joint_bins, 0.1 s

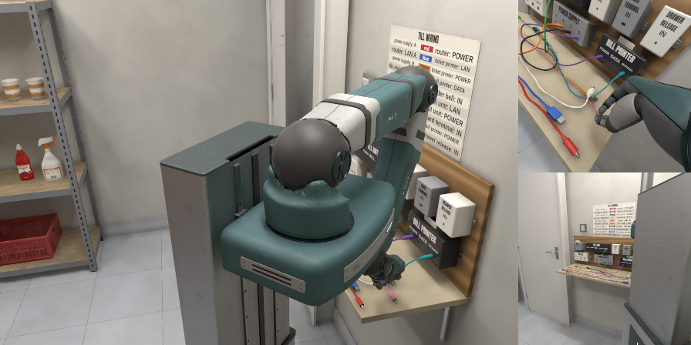R joints -83 78 127 -72 22, 76 372 934, -21 22 -95, 41 90 12, 0, tips 16 38 122, 17 55 123, 6 44 72. Torso joints 936. Base. Camera 341 -522 1664, -53 74 -41, 82 57 -3

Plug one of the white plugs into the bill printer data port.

126 125 127 133 116 21 128 128 128 128 128 128 128 128 128 128 128 128 128
